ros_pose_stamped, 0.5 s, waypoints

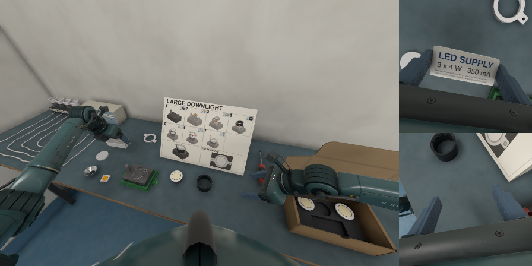R 365 -178 907, 36 53 -77, 83 -56 0, 78. L 596 394 904, 34 -6 -94, -20 -98 -1, 96. Base. Head 0 41. Camera 113 0 1375, 75 0 -66, 0 -100 0
right_pose: {position: {x: 0.3652, y: -0.1780, z: 0.9074}, orientation: {x: -0.830, y: -0.442, z: -0.301, w: 0.161}}
right_gripper: {position: 0.0781}
left_pose: {position: {x: 0.5962, y: 0.3939, z: 0.9038}, orientation: {x: 0.979, y: -0.099, z: 0.177, w: 0.014}}
left_gripper: {position: 0.0955}
base: {forward: 0.0000, left: 0.0000, turn_left: 0.000}
head: {pan: 0.001, tilt: 0.721}

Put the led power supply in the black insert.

right_pose: {position: {x: 0.4204, y: 0.0007, z: 0.8863}, orientation: {x: -0.821, y: -0.458, z: -0.297, w: 0.170}}
left_pose: {position: {x: 0.5962, y: 0.3940, z: 0.9040}, orientation: {x: 0.979, y: -0.099, z: 0.178, w: 0.015}}
left_gripper: {position: 0.0918}
base: {forward: -0.0001, left: 0.0001, turn_left: 0.000}
head: {pan: 0.000, tilt: 0.719}
